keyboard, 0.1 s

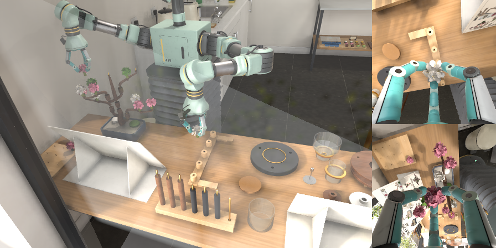R -507 454 1159, 0 100 -5, 89 2 46, 34, tips 0 -25 146, 21 13 146, -22 13 146. L -6 619 853, -1 100 0, -100 -1 6, 34, tips 0 25 146, 23 -12 146, -21 -12 146. Base. Camera 1577, -5 57 82, 100 8 0

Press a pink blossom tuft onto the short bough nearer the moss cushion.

R> d20 r9 w12 q3 x15 L> x15
